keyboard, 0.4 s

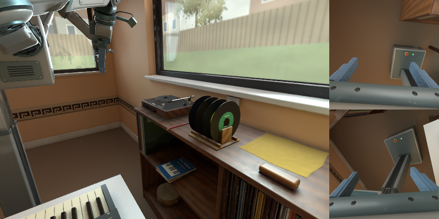R -228 -9 659, -30 88 37, 15 43 -89, 110. L -472 88 1307, 0 100 0, 53 0 -85, 110. Camera 355, -1 30 95, 100 3 0

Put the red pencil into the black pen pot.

R> a6 r22 w69 i11 e24 j33
